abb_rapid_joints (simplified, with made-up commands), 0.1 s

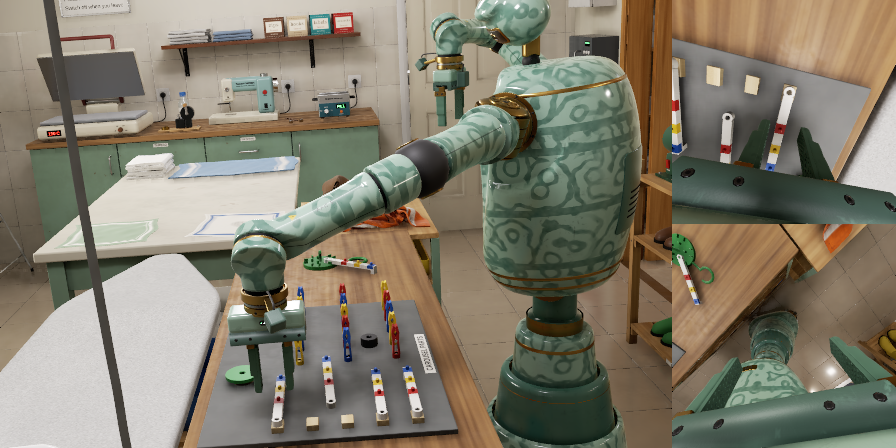R joints 132 45 -92 130 -92 113 -132, 298 -159 329, 0 0 -100, 0 -100 0, 110. L joints 114 90 -135 42 136 -86 -85, 234 785 68, -1 -1 -100, 86 51 -1, 36. Torso joints 368. Base. Camera -384 1638 598, 48 -84 -27, -87 -48 -7
T_ROB_R: MoveAbsJ [131.7,45.3,-91.5,129.9,-91.9,112.7,-132.0], v10, fine, tool0;
T_ROB_R: g_MoveTo 110.0;
T_ROB_L: MoveAbsJ [113.9,89.8,-135.4,42.3,135.7,-86.5,-85.1], v10, fine, tool0;
T_ROB_L: g_MoveTo 35.9;
Set_torso [368.2];
Set_base [0.0,0.0,0.0];

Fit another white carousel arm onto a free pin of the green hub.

T_ROB_L: MoveAbsJ [113.7,89.8,-135.5,42.2,135.8,-86.2,-85.4], v10, fine, tool0;
